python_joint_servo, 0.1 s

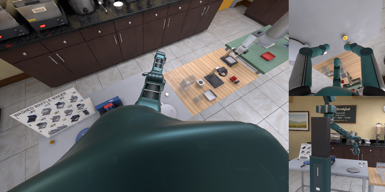R joints 30 54 29 7 -112 17, 533 -260 181, 11 -14 -98, 69 -70 18, 46, tips 0 -31 152, 27 16 153, -27 16 153. Torso joints 829. Base. Camera 89 -19 902, 41 -13 -90, -30 -95 0
arm.servo_j([0.524, 0.935, 0.509, 0.119, -1.950, 0.290])
arm.gripper.move(0.046)
arm.move_thumb(0.000, -0.031, 0.152)
arm.move_index(0.027, 0.016, 0.153)
arm.move_middle(-0.027, 0.016, 0.153)
torso.move(0.829)
base.move(0.000, 0.000, 0.000)

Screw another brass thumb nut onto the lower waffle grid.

arm.servo_j([0.482, 0.947, 0.494, -0.111, -1.947, -0.068])
arm.move_index(0.027, 0.015, 0.152)
arm.move_middle(-0.026, 0.015, 0.152)
